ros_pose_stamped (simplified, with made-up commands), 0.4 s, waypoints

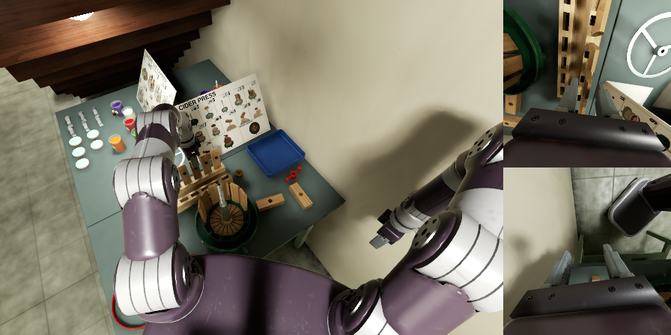R 339 -341 216, 0 0 -100, -78 63 0, 60. L 543 362 164, 0 0 -100, 72 70 0, 34. Base. Camera 14 14 971, 55 11 -83, 19 -98 0
right_pose: {position: {x: 0.3388, y: -0.3414, z: 0.2157}, orientation: {x: 0.432, y: -0.902, z: -0.002, w: 0.001}}
right_gripper: {position: 0.0595}
left_pose: {position: {x: 0.5428, y: 0.3617, z: 0.1635}, orientation: {x: -0.390, y: -0.921, z: 0.002, w: 0.000}}
left_gripper: {position: 0.0339}
base: {forward: 0.0000, left: 0.0000, turn_left: 0.000}

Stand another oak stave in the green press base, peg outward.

right_pose: {position: {x: 0.3385, y: -0.3418, z: 0.2162}, orientation: {x: 0.432, y: -0.902, z: -0.002, w: 0.001}}
left_pose: {position: {x: 0.5428, y: 0.3617, z: 0.1555}, orientation: {x: -0.390, y: -0.921, z: 0.001, w: -0.001}}
left_gripper: {position: 0.0000}
base: {forward: 0.0005, left: 0.0002, turn_left: -0.001}
